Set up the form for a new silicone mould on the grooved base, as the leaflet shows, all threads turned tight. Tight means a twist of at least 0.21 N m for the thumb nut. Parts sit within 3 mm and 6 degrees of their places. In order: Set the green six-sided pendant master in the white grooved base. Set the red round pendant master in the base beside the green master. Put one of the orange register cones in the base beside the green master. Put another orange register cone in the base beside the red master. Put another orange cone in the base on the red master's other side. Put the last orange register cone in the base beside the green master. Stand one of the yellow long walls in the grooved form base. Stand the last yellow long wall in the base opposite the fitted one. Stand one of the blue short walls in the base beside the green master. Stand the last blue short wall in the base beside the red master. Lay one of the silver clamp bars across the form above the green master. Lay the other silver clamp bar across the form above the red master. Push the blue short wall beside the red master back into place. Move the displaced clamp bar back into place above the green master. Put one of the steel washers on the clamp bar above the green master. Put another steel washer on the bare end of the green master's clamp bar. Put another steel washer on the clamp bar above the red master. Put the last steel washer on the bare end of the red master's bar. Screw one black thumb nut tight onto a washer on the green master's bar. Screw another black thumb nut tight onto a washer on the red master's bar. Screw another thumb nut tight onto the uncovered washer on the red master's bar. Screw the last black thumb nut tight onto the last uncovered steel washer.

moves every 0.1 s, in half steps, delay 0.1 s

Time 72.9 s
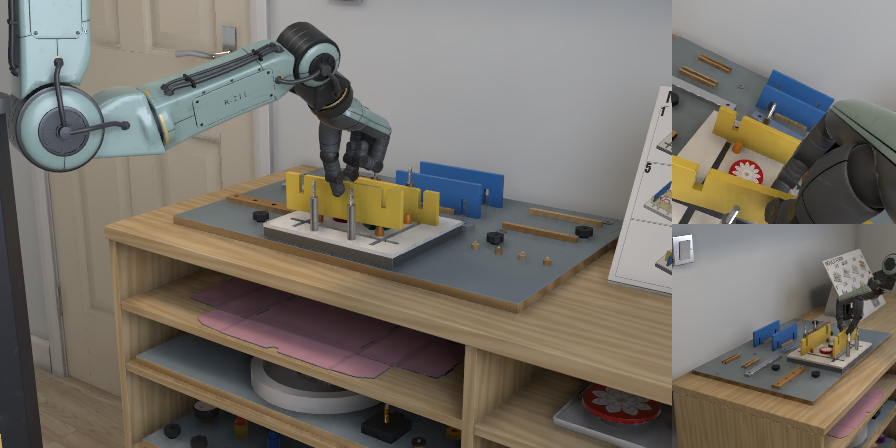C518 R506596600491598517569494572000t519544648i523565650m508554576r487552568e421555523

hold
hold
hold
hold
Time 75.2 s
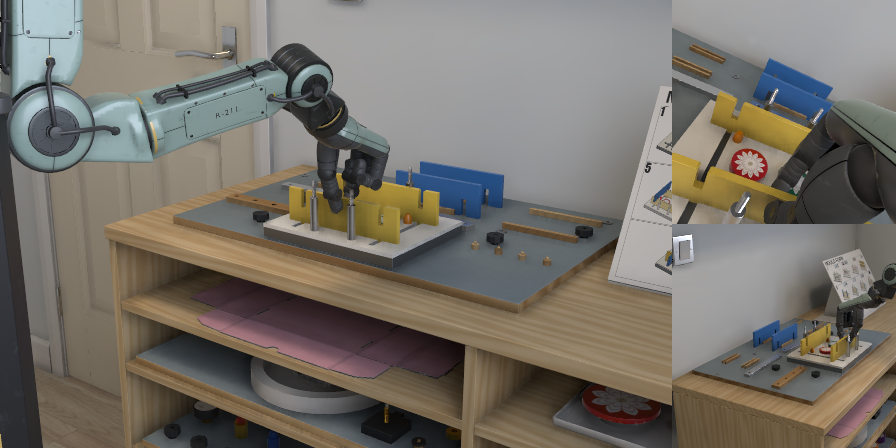C518 R506601600492598518573493568000t519542648i522567650m508554576r487552568e419555521

Rt500493500i499509499m500499503r500498503
Rt500492500i498509500m500500505r500497507
Rt500495500m500497507r500497508
Rt500499500m500499508r500498507
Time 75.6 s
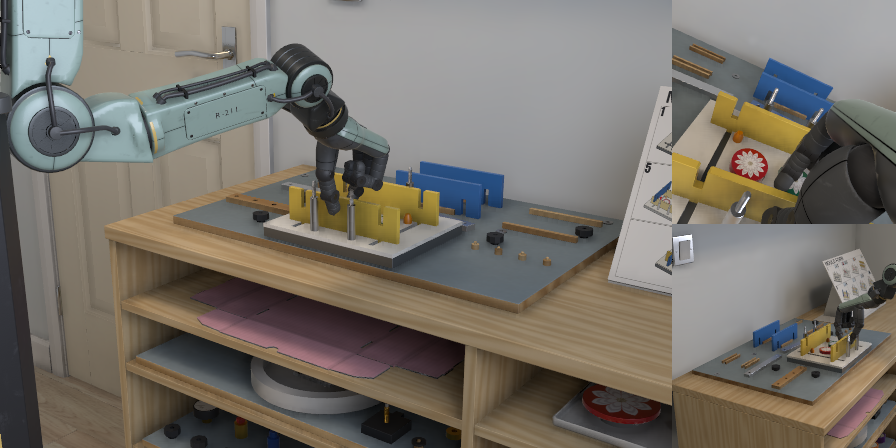C518 R506601600492598518573493568011t519534648i521576650m508553581r487549574e419555521

Rt500501500m500501505r500499505
R500498500m500501505
R500484500r500500502
R501468503m500500503
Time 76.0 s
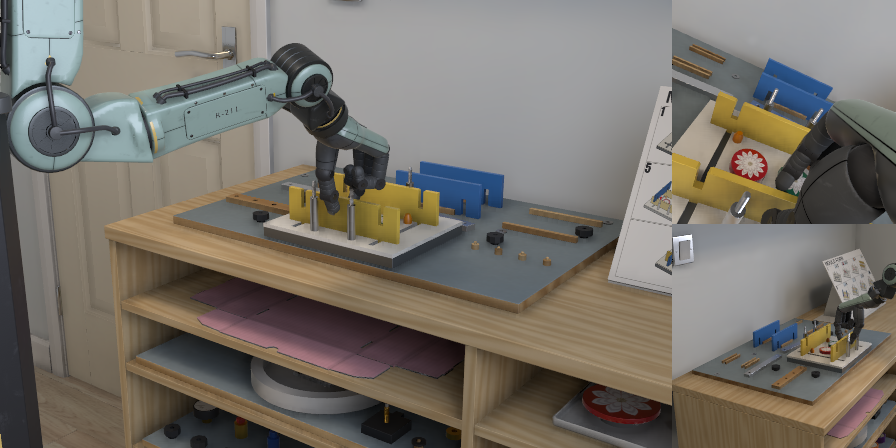C518 R506600600492598518573493568010t519535648i521577650m508552587r487548579e419555521

R512452514m500500502
R528442532
R551456558497498501500
R569478581497496501500
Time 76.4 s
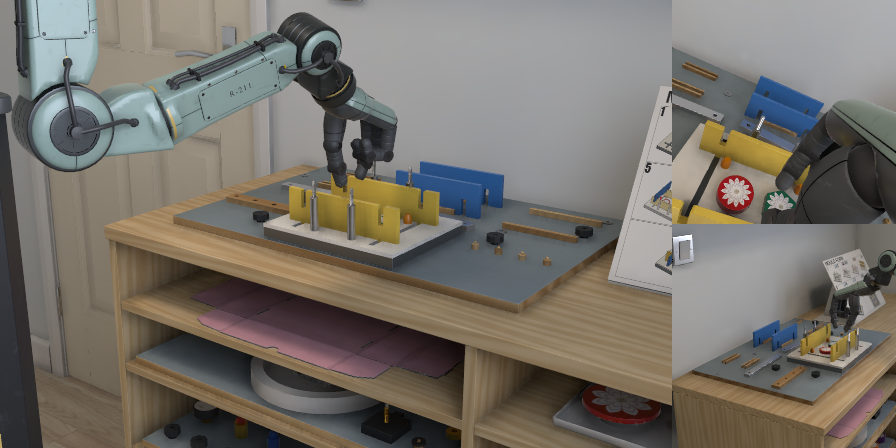C518 R512589607492598518572493569010t519535648i521577650m508552589r487548579e429556527

R577494589
R579502590500496500500
R577510589
R575514587501498498500
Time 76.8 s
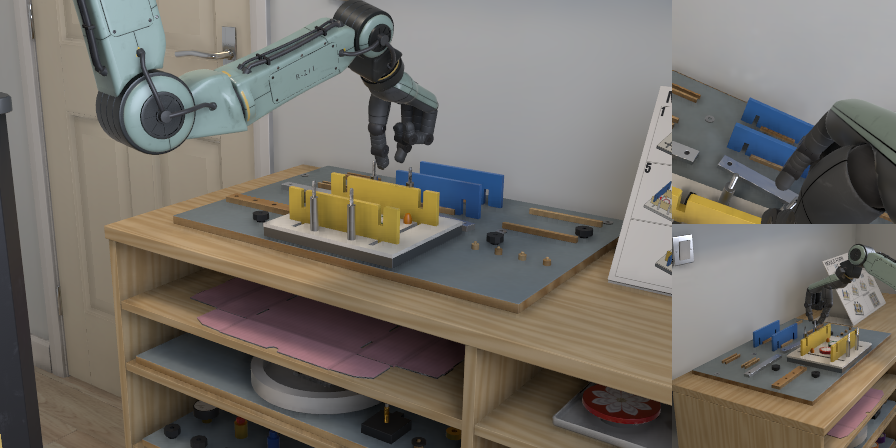C518 R530589627490598517570495571010t519535648i521577650m508552589r487548579e450553543

R574520584501498498500
R570522579501498498500
R553524563501498498500
R537524543
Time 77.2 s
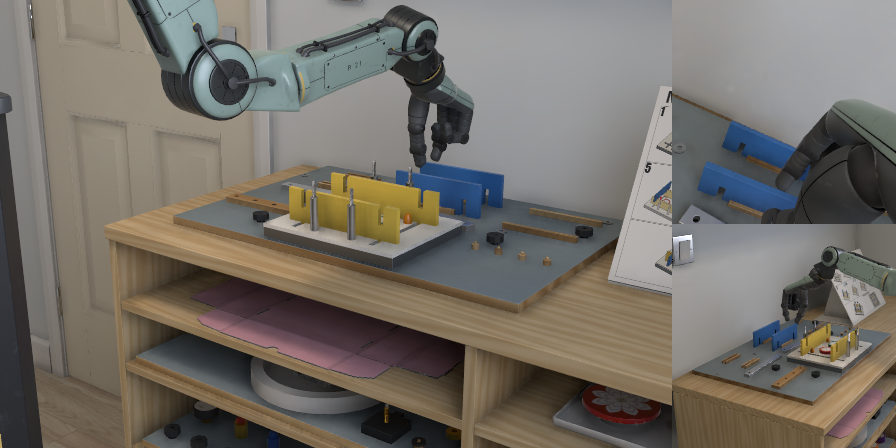C518 R545594644490598516569496572010t519535648i521577650m508552589r487548579e466545556

R519520521
R507514504
R501508498501500498500
hold
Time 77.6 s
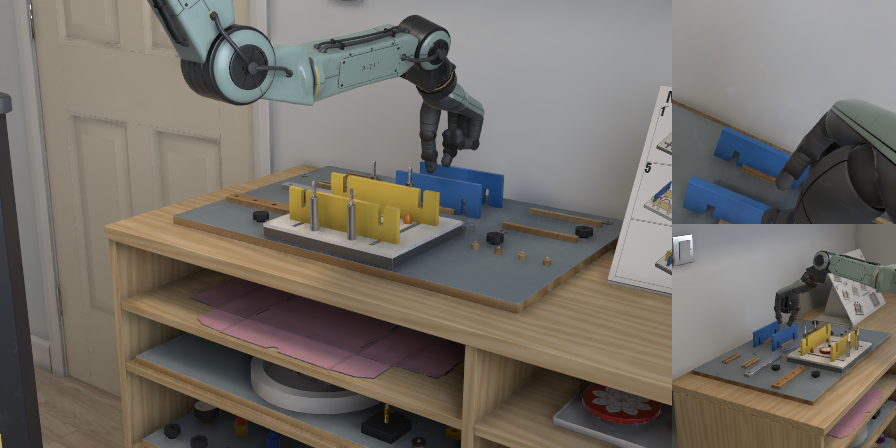C518 R548597647491598516569495572010t519535648i521577650m508552589r487548579e469543559

R500502500
hold
hold
hold
R500508500
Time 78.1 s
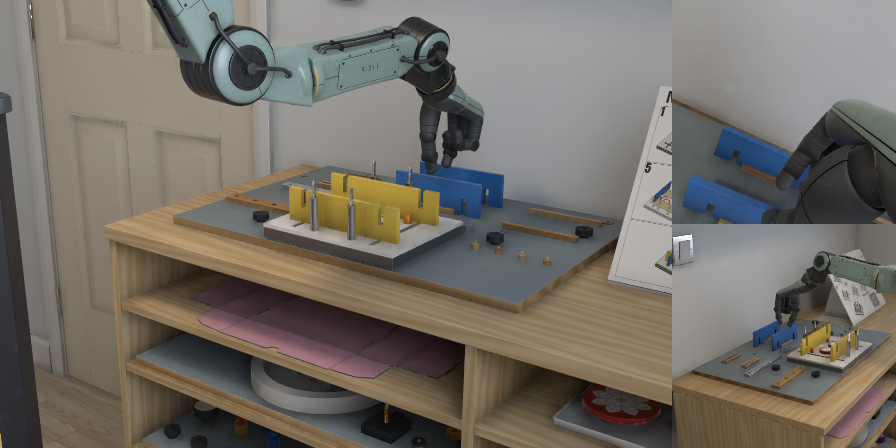C518 R548597647491598516569495572010t519535648i521577650m508552589r487548579e468543559

R499518502
R499522502
R499524502
R500520500
